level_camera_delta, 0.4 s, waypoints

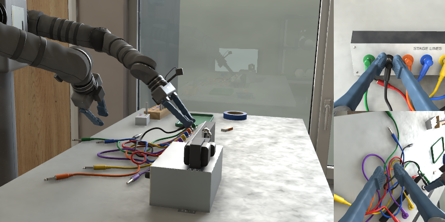R -199 252 1224, 15 69 71, 31 -71 63, 19. L 85 299 1398, 66 73 -19, -36 9 -93, 12. Camera 388, 0 18 98, 100 -2 0

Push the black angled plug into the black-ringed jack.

R501500500 L513520497500500500488
